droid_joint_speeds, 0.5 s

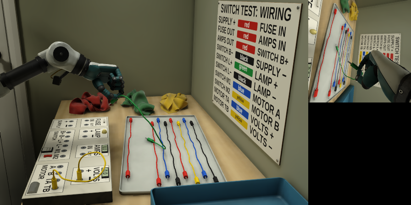R joints 27 39 85 23 -55 -41, 591 -553 201, 34 -64 -69, 90 43 5, 0, tips 17 38 106, 19 52 108, 6 45 62, -11 43 56, -22 42 50. Torso joints 348. Base. Camera 174 -1424 503, 50 81 -31, 85 -53 0

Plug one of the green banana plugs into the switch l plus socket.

[-0.01, 0.00, 0.03, -0.01, -0.01, 0.01, 1.00, 0.000, 0.000, 0.000, 0.000, 0.000, 0.000, 0.000, 0.000, 0.000, 0.000, 0.000, 0.000, 0.000, 0.000, 0.000, 0.000, 0.001, -0.002, -0.001]
